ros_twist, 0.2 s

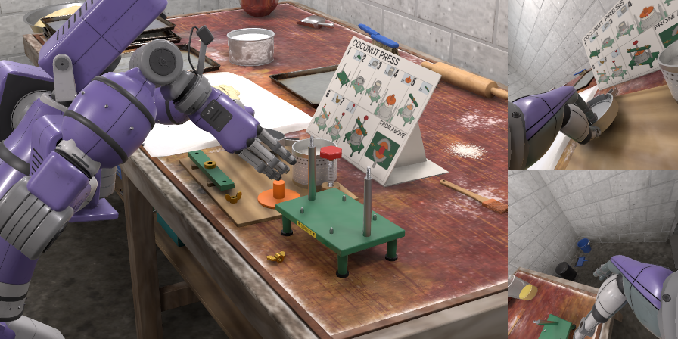R 303 -458 1177, 72 32 -61, 12 -93 -34, 96, tips 15 -12 123, 21 106 124, 4 106 125, -13 107 122. L 639 245 868, 26 17 -95, -82 -49 -31, 0, tips 15 -38 124, 21 -53 126, 4 -52 124, -12 -57 121. Base. Camera -312 -1567 1678, 43 81 -40, 88 -48 -3

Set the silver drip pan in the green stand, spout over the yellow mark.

right_twist: {linear: {x: 0.000, y: 0.000, z: 0.000}, angular: {x: 0.00, y: 0.00, z: 0.00}}
right_gripper: {position: 0.096}
right_thumb: {thumb_x: 0.000, thumb_y: 0.000, thumb_z: 0.000}
right_index: {index_x: 0.000, index_y: 0.000, index_z: 0.000}
right_middle: {middle_x: 0.000, middle_y: 0.000, middle_z: 0.000}
right_ring: {ring_x: 0.000, ring_y: 0.000, ring_z: 0.000}
left_twist: {linear: {x: -0.004, y: -0.006, z: 0.145}, angular: {x: -0.06, y: 0.20, z: -0.70}}
left_gripper: {position: 0.000}
left_thumb: {thumb_x: 0.000, thumb_y: 0.000, thumb_z: 0.000}
left_index: {index_x: 0.000, index_y: 0.000, index_z: 0.000}
left_middle: {middle_x: 0.000, middle_y: 0.000, middle_z: 0.000}
left_ring: {ring_x: 0.000, ring_y: 0.000, ring_z: 0.000}
cmd_vel: {linear: {x: 0.000, y: 0.000}, angular: {z: 0.00}}
